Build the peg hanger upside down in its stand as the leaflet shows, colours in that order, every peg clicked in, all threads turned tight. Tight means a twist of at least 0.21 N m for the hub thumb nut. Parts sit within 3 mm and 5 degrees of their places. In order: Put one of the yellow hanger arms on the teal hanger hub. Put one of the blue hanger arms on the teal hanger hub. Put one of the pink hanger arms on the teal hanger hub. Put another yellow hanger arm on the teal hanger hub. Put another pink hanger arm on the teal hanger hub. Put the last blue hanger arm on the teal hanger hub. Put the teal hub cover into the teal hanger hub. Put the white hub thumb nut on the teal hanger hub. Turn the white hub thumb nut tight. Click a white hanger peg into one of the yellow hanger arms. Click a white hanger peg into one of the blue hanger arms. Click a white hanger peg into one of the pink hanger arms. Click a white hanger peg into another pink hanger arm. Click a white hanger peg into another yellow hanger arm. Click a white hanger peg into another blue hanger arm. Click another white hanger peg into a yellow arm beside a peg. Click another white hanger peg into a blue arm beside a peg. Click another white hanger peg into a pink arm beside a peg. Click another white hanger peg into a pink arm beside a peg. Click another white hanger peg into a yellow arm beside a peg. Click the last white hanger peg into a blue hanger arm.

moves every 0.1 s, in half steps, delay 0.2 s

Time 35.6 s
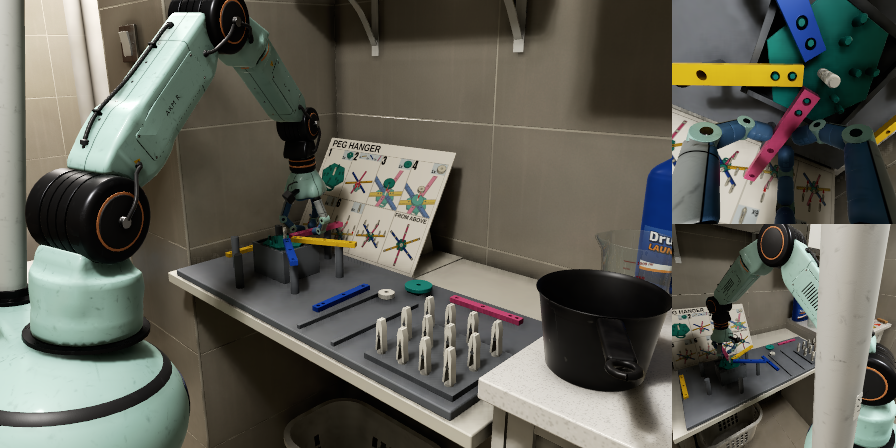C516 R482593561507600507435499576023t500477632i515511631m486511631e448481492

Ri503500501m496500501
hold
R500498500
R500492500
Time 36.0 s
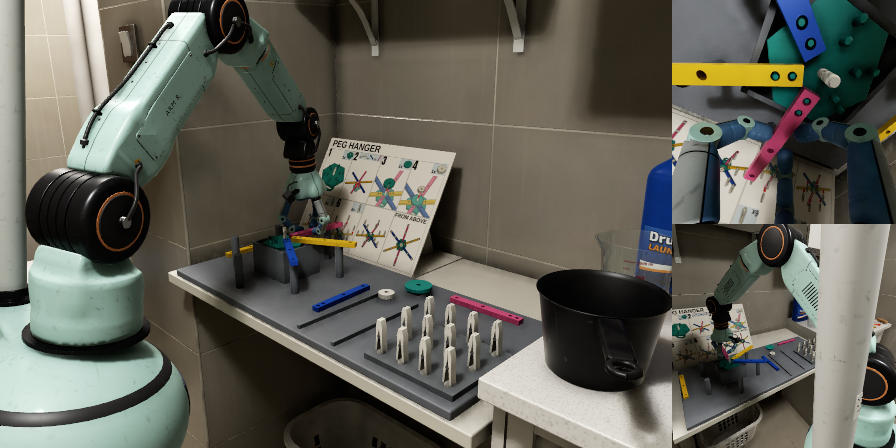C516 R482593561507600507435499576026t500478632i518511632m482511632e448481492

R500486500
R500480500
R497476503
R488474509499500502500
